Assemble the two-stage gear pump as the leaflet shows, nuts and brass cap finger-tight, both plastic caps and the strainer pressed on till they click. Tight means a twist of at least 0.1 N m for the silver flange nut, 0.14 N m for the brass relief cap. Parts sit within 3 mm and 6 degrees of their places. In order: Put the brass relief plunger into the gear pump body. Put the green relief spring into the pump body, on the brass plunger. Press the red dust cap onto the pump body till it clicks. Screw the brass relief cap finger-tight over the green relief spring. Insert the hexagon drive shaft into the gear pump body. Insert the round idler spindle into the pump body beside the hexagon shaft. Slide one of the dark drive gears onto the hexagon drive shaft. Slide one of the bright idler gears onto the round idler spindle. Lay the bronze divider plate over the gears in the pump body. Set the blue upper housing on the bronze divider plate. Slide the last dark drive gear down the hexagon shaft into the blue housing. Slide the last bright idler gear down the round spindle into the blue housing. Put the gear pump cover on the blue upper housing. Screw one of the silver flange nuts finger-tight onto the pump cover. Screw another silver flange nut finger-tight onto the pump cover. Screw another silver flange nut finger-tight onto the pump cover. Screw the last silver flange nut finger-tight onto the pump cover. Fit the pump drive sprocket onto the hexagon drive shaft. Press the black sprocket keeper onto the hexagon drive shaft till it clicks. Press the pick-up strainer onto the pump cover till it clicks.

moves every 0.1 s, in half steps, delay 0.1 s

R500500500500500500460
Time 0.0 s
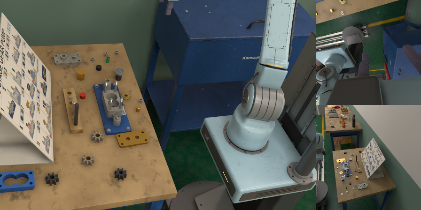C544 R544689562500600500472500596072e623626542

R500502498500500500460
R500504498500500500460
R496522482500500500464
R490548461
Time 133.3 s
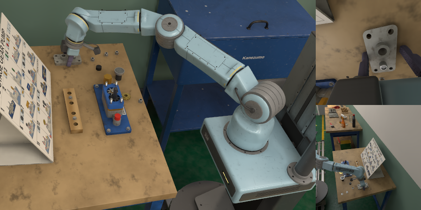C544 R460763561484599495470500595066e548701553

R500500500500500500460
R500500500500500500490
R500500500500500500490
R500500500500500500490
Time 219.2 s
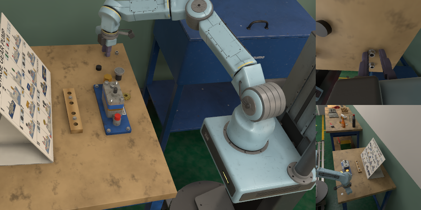C544 R496763584501600500445500584023e574692575

hold
R500500500502500500477
hold
hold
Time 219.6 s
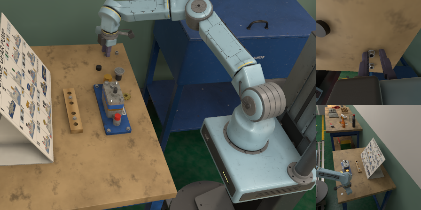C544 R496763584501600501445500584022e574692575

hold
hold
hold
hold
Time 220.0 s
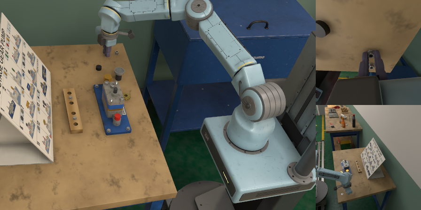C544 R496763584501600501445500584012e574692575

hold
R500482500
R500462498500498500500
R501432484500494500500
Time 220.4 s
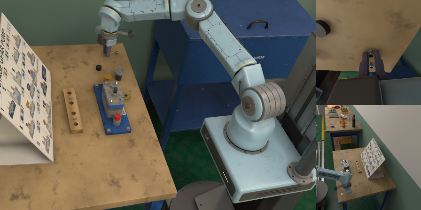C544 R496762584501600501445500584012e574691574

R505412466498488500500
R508400434500476500500e517434486
R513402407500464500500
R515416385500456500500
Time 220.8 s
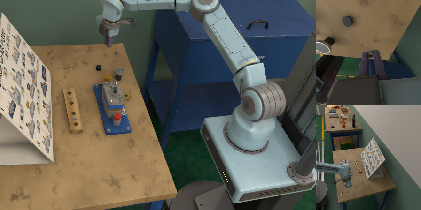C544 R497744577501600501437500578012e577679572

R517438377498452500500
R516466371498450498500
R516488371500452498500
R516498371498452500500
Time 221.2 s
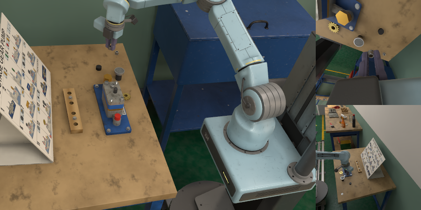C544 R500731554500600501417500555012e579667567

R518500373498450500500e476494480
R518500373498450500500e468496475
R516502375500452500500e463496468
R514500391500458500500
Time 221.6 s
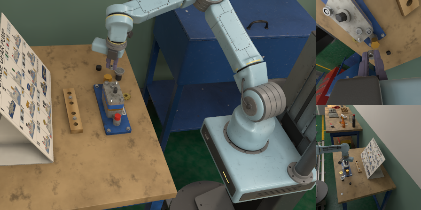C544 R504730523500600501401500517012e574664561

R512500411500466500500
R508500434498476500500
R506502454498484500500
R504510474500490500500
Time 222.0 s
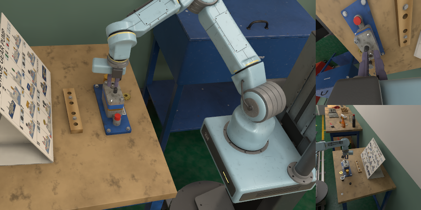C544 R506730503500600501400500490012e567663555

R501518484500494500500
R501532494
R500538500
R500528500
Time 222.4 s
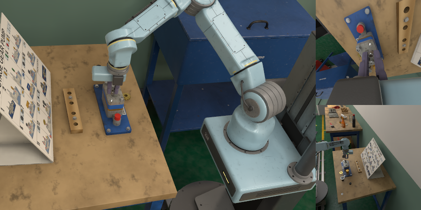C544 R507734499500600500401500485012e564665553

R500514500
R500504500
hold
hold
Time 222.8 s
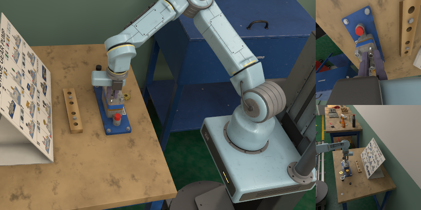C544 R507738499500600500401500485012e563667554

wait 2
R500502500
R500506500502500500500
R500508500
R498508498
R500512500
